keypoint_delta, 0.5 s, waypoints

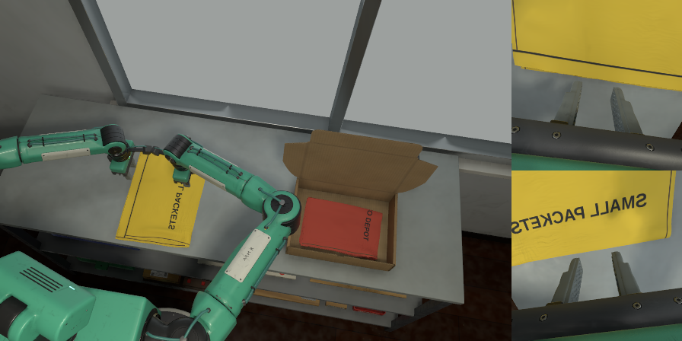R -228 1335 651, 0 100 4, 16 -4 99, 38. L -431 1346 684, 0 100 0, -16 0 -99, 37. Base. Camera 1457, 0 89 45, 100 0 0

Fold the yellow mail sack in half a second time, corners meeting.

R521510635499498500499501491 L518499633499501500500501500
